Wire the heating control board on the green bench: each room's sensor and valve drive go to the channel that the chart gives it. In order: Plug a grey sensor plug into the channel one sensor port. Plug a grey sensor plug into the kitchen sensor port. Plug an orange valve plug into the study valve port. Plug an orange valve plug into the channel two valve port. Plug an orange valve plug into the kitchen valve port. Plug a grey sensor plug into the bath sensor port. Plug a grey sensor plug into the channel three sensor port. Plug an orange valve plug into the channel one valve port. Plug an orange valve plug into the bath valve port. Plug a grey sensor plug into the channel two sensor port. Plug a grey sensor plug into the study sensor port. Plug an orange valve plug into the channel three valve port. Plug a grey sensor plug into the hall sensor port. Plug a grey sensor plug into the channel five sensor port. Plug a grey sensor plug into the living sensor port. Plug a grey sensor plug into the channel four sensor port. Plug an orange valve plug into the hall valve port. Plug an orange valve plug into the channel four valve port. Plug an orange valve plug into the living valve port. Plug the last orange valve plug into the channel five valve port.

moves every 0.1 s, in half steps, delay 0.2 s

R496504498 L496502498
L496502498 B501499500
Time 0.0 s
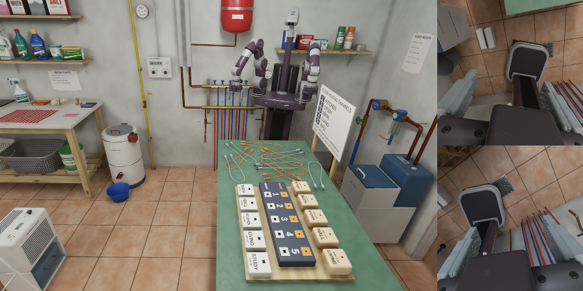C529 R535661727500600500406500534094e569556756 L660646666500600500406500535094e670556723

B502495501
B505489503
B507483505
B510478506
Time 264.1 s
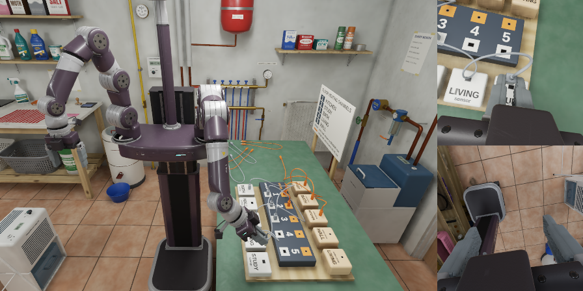C529 R361631440500600500400500499094e386525483 L539676390566575503504501400015e496577430

hold
hold
hold
hold
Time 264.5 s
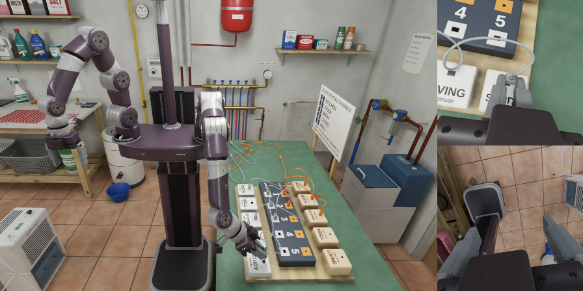C529 R361631441500600500400500499094e386525483 L539686387566575502503500400015e496587427

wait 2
L500496504
hold
L501498502
hold
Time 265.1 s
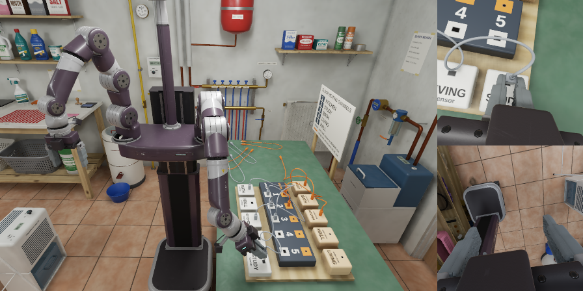C529 R361631440500600500400500499094e386525483 L539686388566575502503500400015e496586427

hold
L499502503498502501500
L500508504
L502510503498502501500
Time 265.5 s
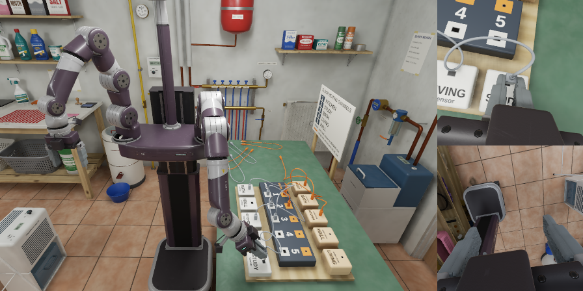C529 R361631441500600500400500499094e386525483 L539686387566575502503500400015e497586427

L502510503497502499500
L502510503496502500500
L501510502
L501506502
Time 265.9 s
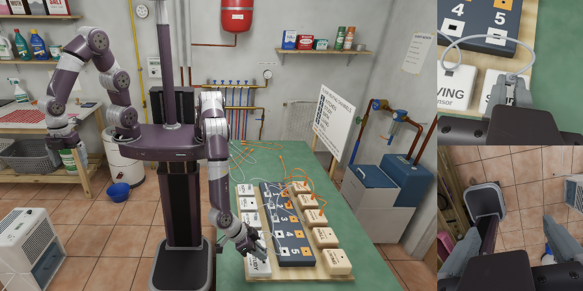C529 R361631441500600500400500499094e386525483 L540689388565576499501498400015e497588427

L499506503
L499508503
L499510503
L501510502
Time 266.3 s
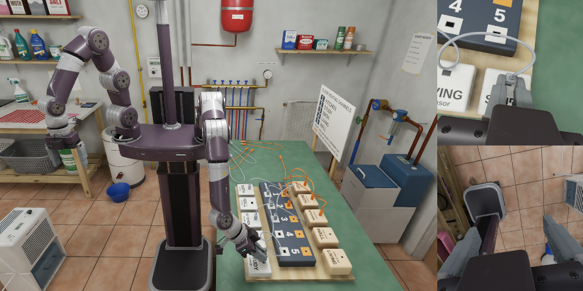C529 R361631441500600500400500499094e386525483 L540691388565576498501497400015e497589427

L501512502
L501514502
L501514502
L501514502
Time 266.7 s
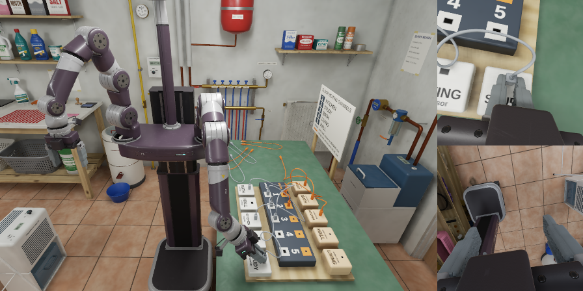C529 R361631441500600500400500499094e386525483 L540692388565576498501497400015e497591427

L502516503
L502518503
L502518503
L500518504
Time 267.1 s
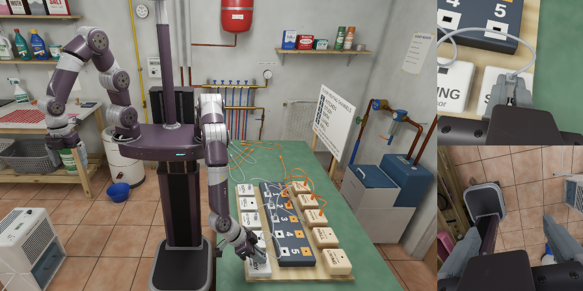C529 R361631441500600500400500499094e386525483 L540694388566575498501497400015e497593427

hold
hold
L503502501500500504500
hold
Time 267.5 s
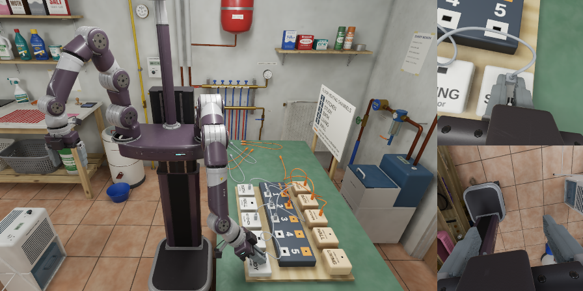C529 R361631441500600500400500499094e386525483 L539694388567574498501497400015e497594426

hold
hold
hold
hold
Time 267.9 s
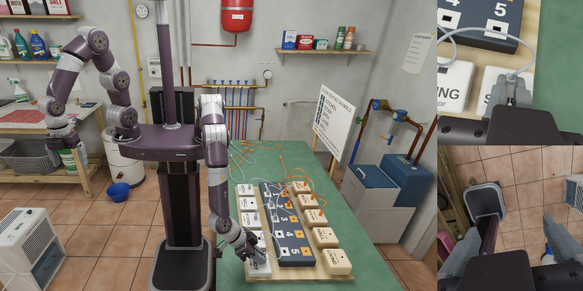C529 R361631441500600500400500499094e386525483 L539694388566575499501498400015e497593426

L501500502500500500500
hold
hold
hold
L501500502498500501512
